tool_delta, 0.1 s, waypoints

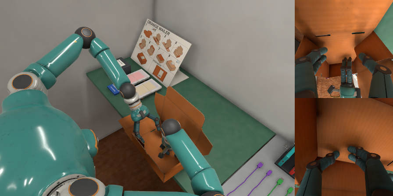R 133 818 478, 15 98 15, -80 3 60, 20, tips 0 -19 145, 12 17 146, -12 18 147. L 32 792 566, 45 79 -41, 81 -18 56, 81, tips 0 47 147, 12 -49 148, -12 -54 149. Base. Camera 840, 2 70 71, 100 -2 0

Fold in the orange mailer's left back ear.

R503499512502500500510t500500500i500521506m500501500 L495501505500500500524t500516499i500487499m500492498 B500500500
